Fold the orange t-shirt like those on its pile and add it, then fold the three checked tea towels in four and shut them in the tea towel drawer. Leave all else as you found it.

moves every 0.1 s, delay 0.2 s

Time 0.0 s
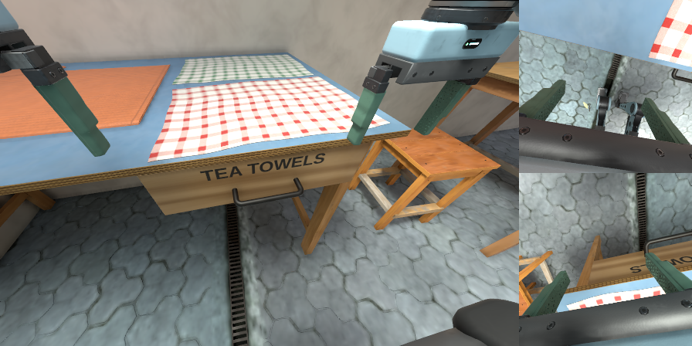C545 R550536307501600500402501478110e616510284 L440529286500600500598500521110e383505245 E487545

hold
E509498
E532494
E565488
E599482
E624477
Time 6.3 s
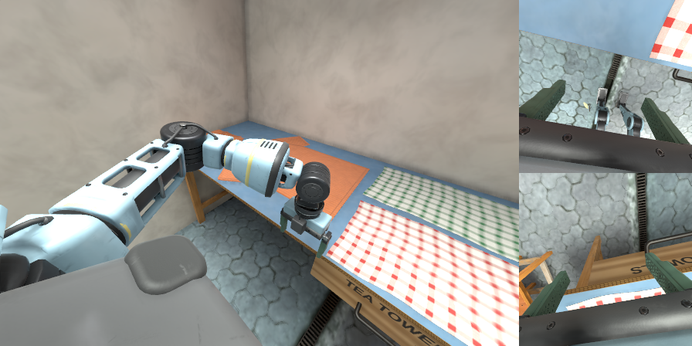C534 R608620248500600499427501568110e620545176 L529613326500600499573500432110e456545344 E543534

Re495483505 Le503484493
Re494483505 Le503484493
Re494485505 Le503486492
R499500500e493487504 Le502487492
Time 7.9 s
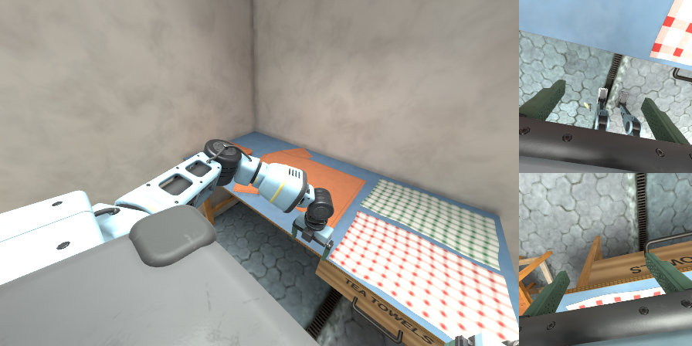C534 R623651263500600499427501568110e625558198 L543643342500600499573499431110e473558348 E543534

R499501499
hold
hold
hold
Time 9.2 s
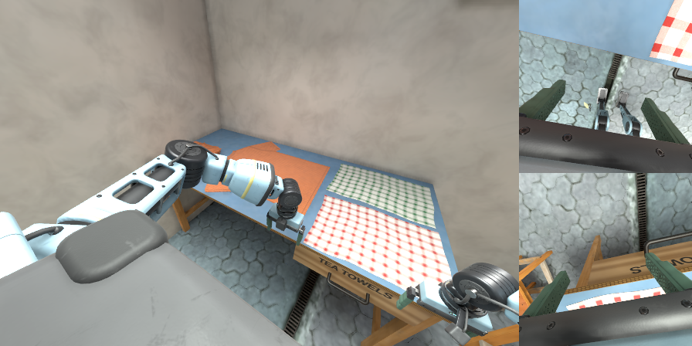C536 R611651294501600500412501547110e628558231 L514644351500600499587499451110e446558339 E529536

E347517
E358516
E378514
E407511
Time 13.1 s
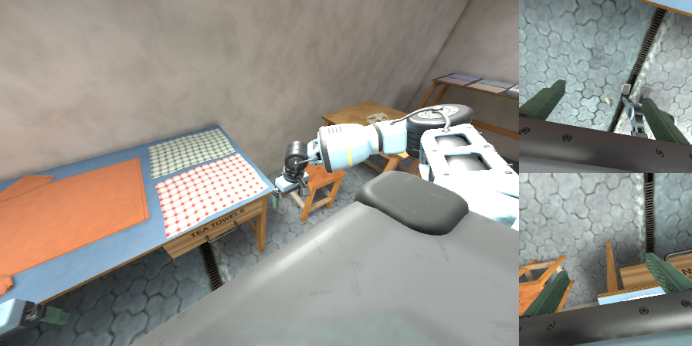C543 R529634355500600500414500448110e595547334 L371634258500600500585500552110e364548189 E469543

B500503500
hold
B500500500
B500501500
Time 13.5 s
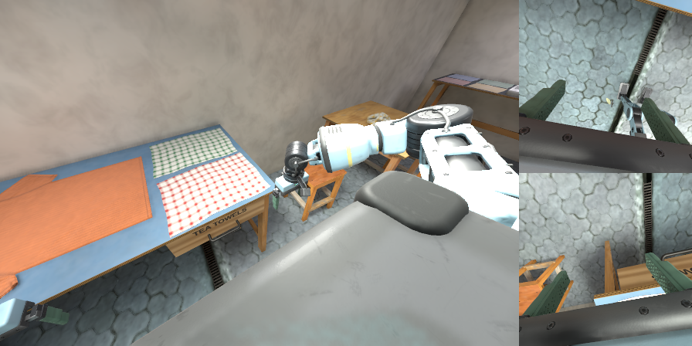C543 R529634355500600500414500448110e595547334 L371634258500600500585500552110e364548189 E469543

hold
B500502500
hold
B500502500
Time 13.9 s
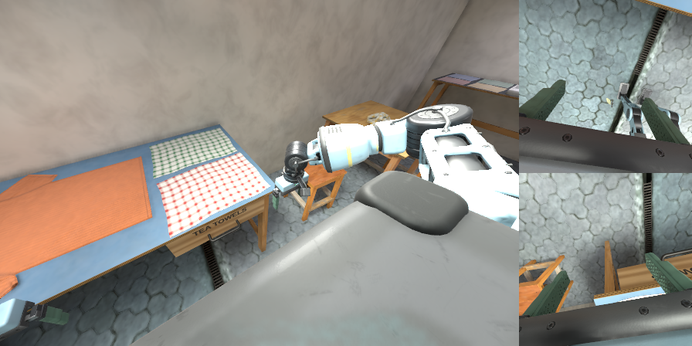C543 R529634355500600500414500448110e595547334 L371634258500600500585500552110e364548189 E469543

B500502500
B500503500
B500503500
B500504500
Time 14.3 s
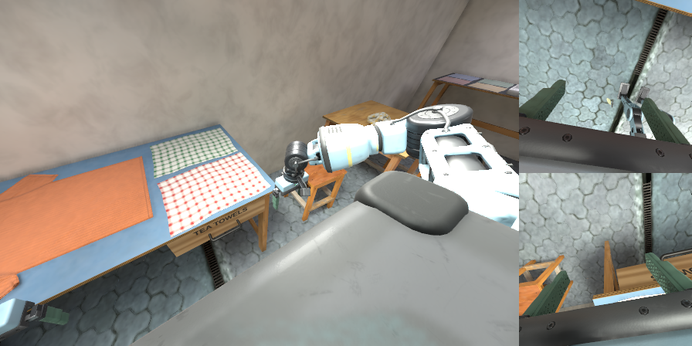C543 R529634355500600500414500448110e594547333 L371634258500600500585500552110e364548189 E469543

B500504500
B500504500
B500504500
B500504500
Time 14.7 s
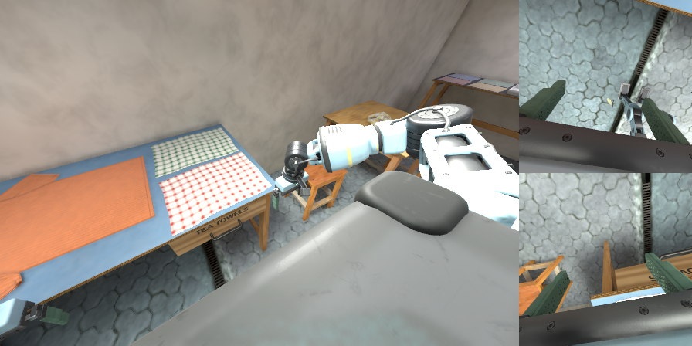C543 R529634355500600500414500448110e595547333 L371634258500600500585500552110e364548189 E469543

B500505500
B500505500
B500505500
B500505500
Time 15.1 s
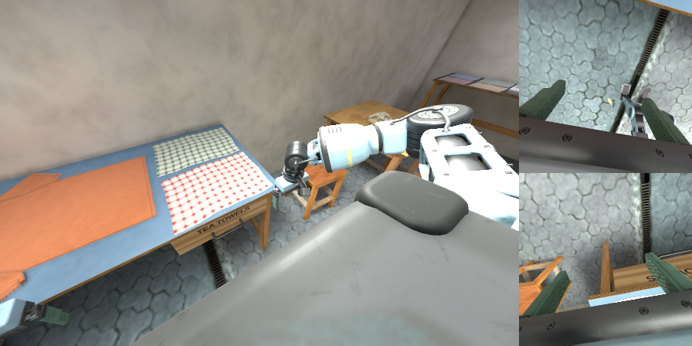C543 R529634355500600500414500448110e594547333 L371634258500600500585500552110e364548189 E469543

B500505500
B500505500
B500506500
B500506500
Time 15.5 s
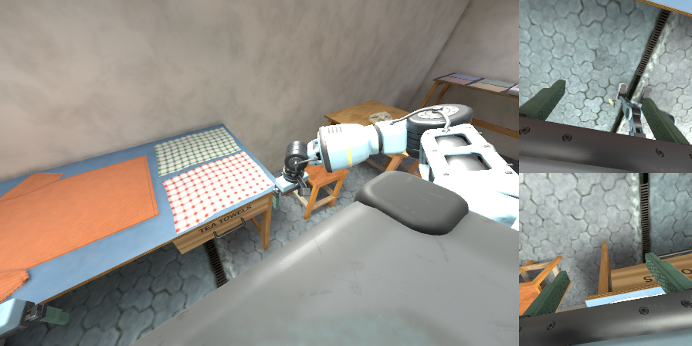C543 R529634355500600500414500448110e595547333 L371634258500600500585500552110e364548189 E469543

B500505500
B500505500
B500506500
B500506500
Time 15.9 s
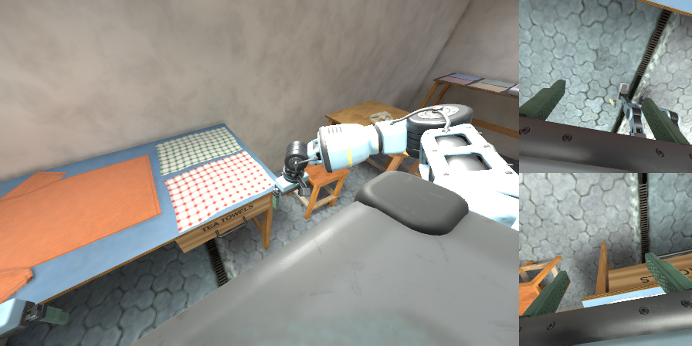C543 R529634355500600500414500448110e595547334 L371634258500600500585500552110e364548189 E469543

B500505500
B500505500
B500505500
B500505500
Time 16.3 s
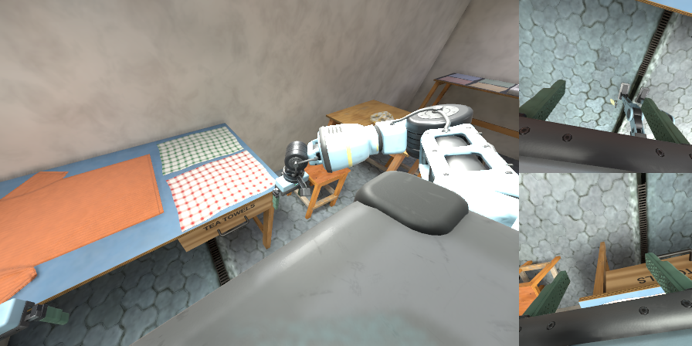C543 R529634355500600500414500448110e595547334 L371634258500600500585500552110e364548189 E469543

B500505500
B500505500
B500504500
B500504500
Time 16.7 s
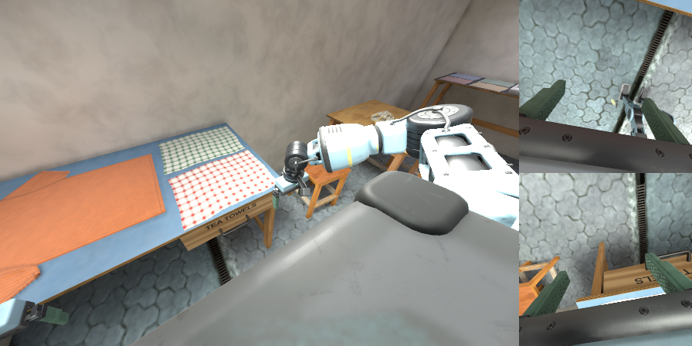C543 R529634355500600500414500448110e595547334 L371634258500600500585500552110e364548189 E469543

B500504500
B500504500
B500503500
B500503500
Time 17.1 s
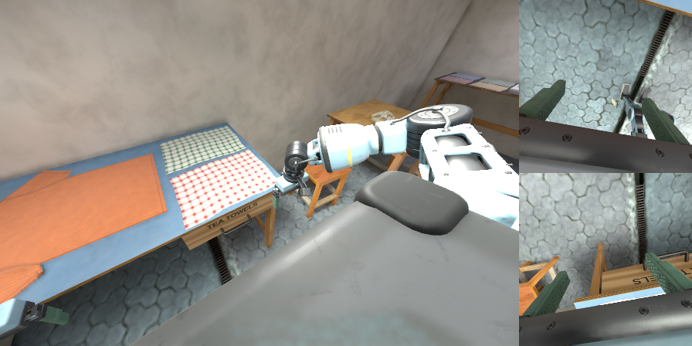C543 R529634355500600500414500448110e594547333 L371634258500600500585500552110e364548189 E469543

B500503500
hold
B500502500
hold
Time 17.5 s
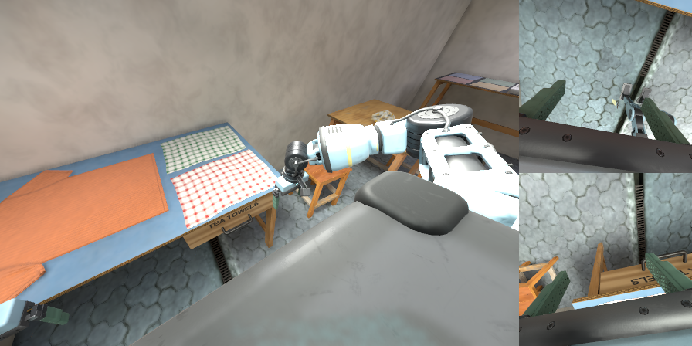C543 R529634355500600500414500448110e594547333 L371634258500600500585500552110e364548189 E469543

B500501500
hold
B500501500
hold
hold
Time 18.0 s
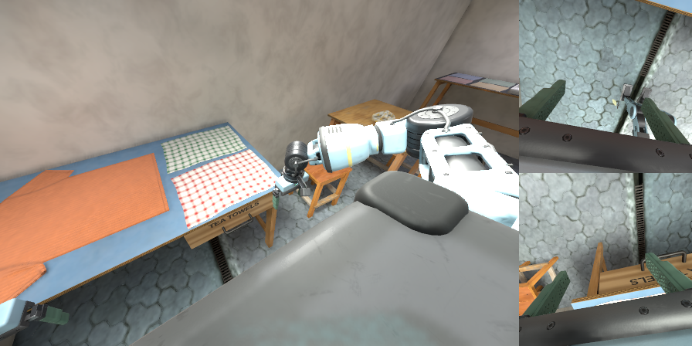C543 R529634355500600500414500448110e594547333 L371634258500600500585500552110e364548189 E469543

B500502500
B500503500
B500505500
B500506500
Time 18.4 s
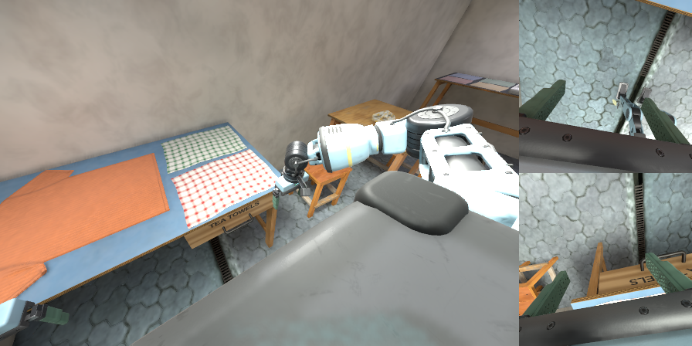C543 R529634355500600500414500448110e594547333 L371634258500600500585500552110e364548188 E469543

B500507500
B500507500
B500508500
B500509500
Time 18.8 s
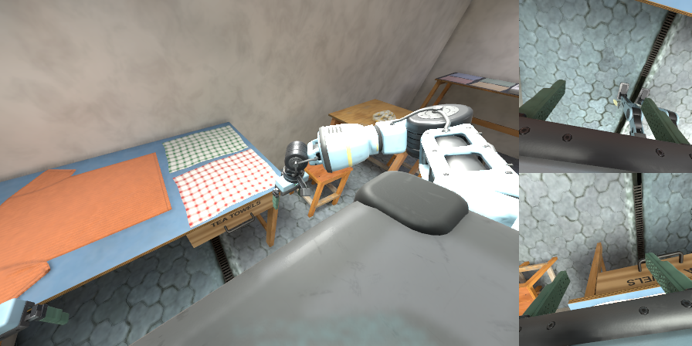C543 R529634355500600500414500448110e594547333 L371634258500600500585500552110e364548189 E469543

B500509500
B500510500
B500510500
B500511500
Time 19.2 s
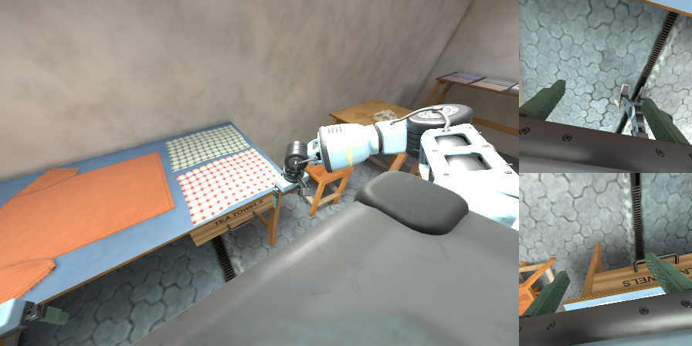C543 R529634355500600500414500448110e594547333 L371634258500600500585500552110e364548189 E469543

B500511500
B500511500
B500510500
B500510500
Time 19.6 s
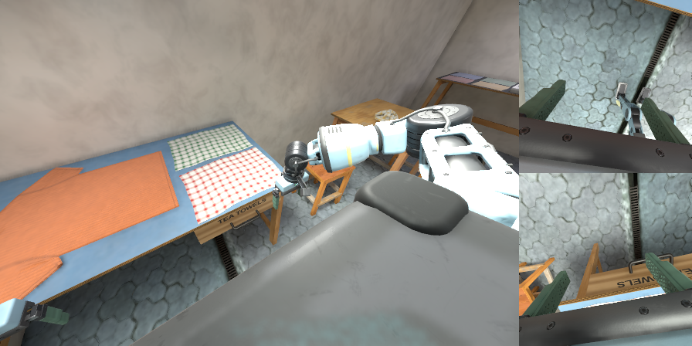C543 R529634355500600500414500448110e594547333 L371634258500600500585500552110e364548188 E469543

B500510500
B500509500
B500508500
B500507500
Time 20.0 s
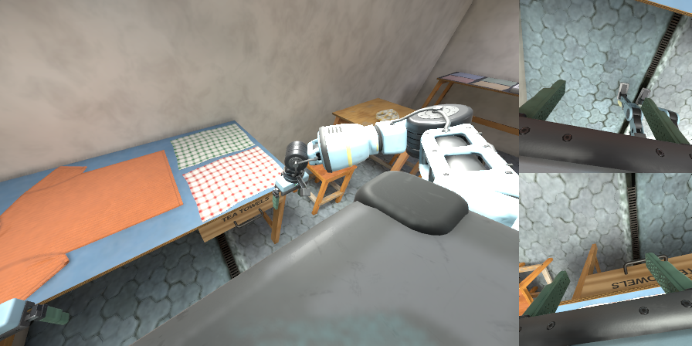C543 R529634355500600500414500448110e594547333 L371634258500600500585500552110e364548188 E469543

B500506500
B500506500
B500505500
B500503500
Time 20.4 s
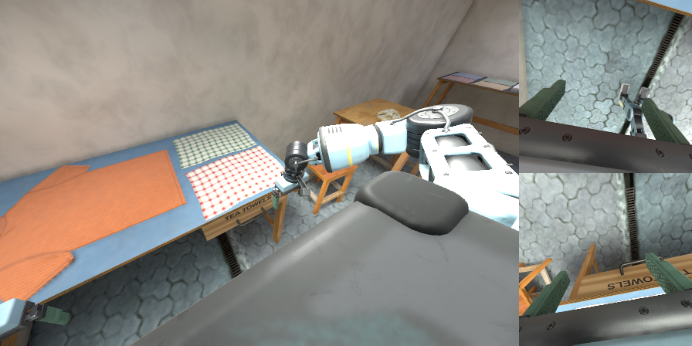C543 R529634355500600500414500448110e594547333 L371634258500600500585500552110e364548189 E469543

B500502500
hold
hold
hold
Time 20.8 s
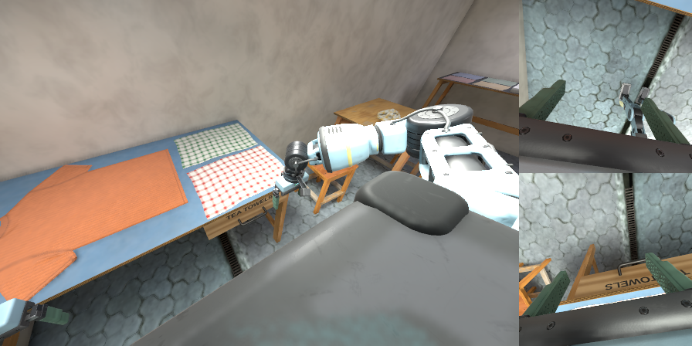C543 R529634355500600500414500448110e594547333 L371634258500600500585500552110e364548189 E469543

B500501500
hold
B500502500
hold
B500502500
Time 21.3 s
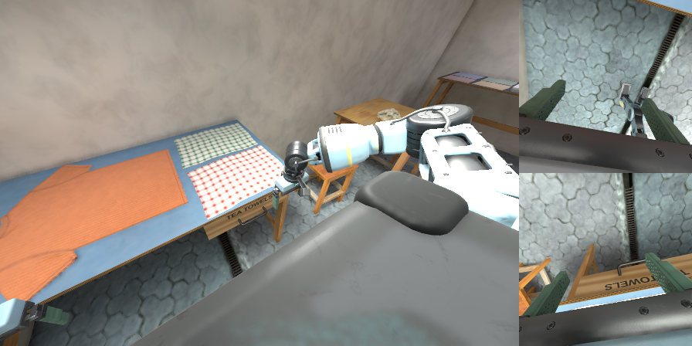C543 R529634355500600500414500448110e594547333 L371634258500600500585500552110e364548189 E469543

B500503500
B500504500
B500504500
B500503500
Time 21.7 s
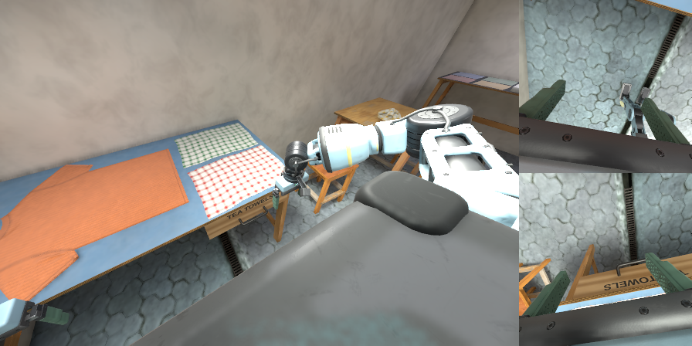C543 R529634355500600500414500448110e594547333 L371634258500600500585500552110e364548189 E469543

B500503500
B500504500
B500505500
B500505500
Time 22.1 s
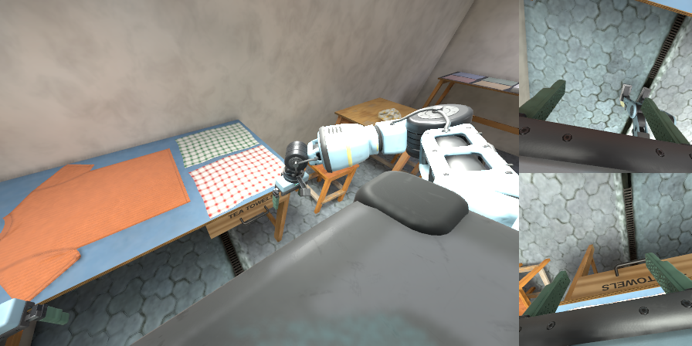C543 R529634355500600500414500448110e594547333 L371634258500600500585500552110e364548189 E469543

B500505500
B500505500
B500505500
B500505500
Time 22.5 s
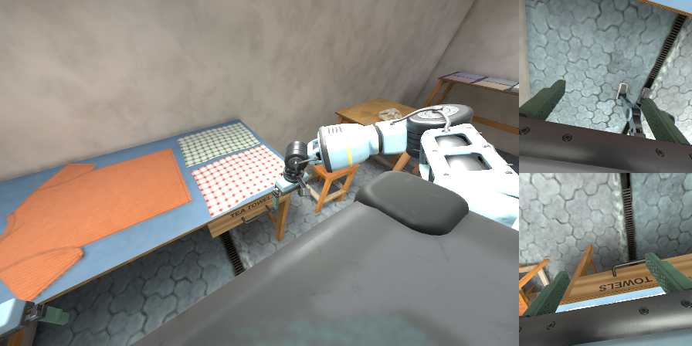C543 R529634355500600500414500448110e595547334 L371634258500600500585500552110e364548189 E469543

B500505500
B500505500
B500505500
B500506500
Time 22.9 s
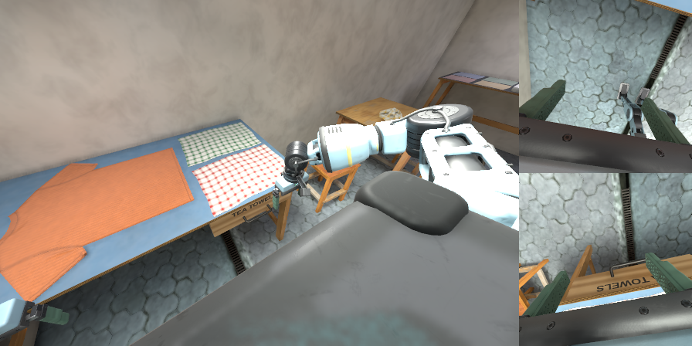C543 R529634355500600500414500448110e595547334 L371634258500600500585500552110e364548189 E469543

B500506500
B500506500
B500505500
B500505500
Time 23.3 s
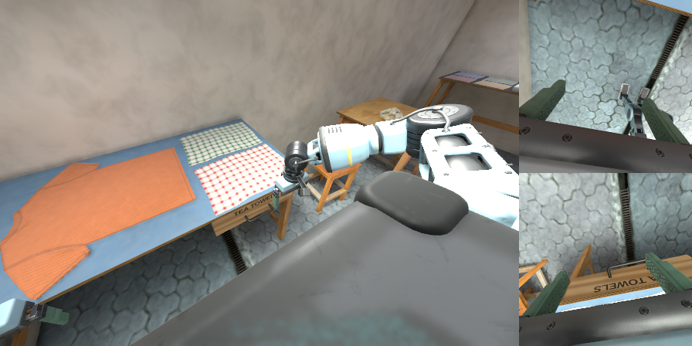C543 R529634355500600500414500448110e595547334 L371634258500600500585500552110e364548189 E469543

B500505500
B500505500
B500505500
B500505500
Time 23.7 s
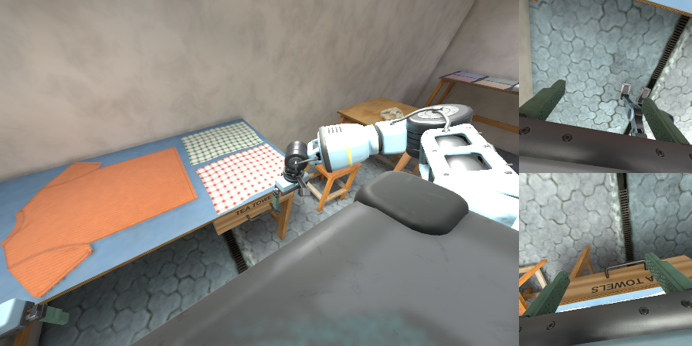C543 R529634355500600500414500448110e595547333 L371634258500600500585500552110e364548189 E469543

B500505500
B500505500
B500504500
B500504500
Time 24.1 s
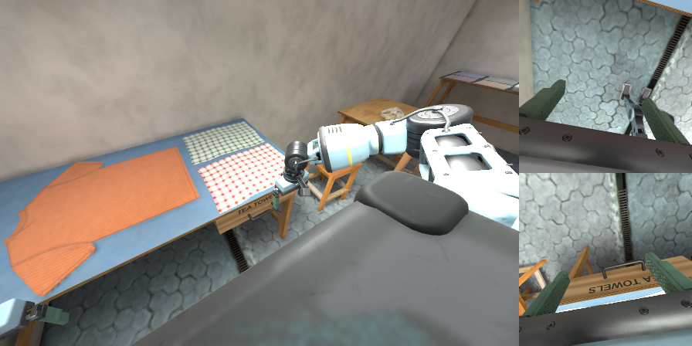C543 R529634355500600500414500448110e595547334 L371634258500600500585500552110e364548189 E469543

B500504500
B500503500
B500503500
B500503500
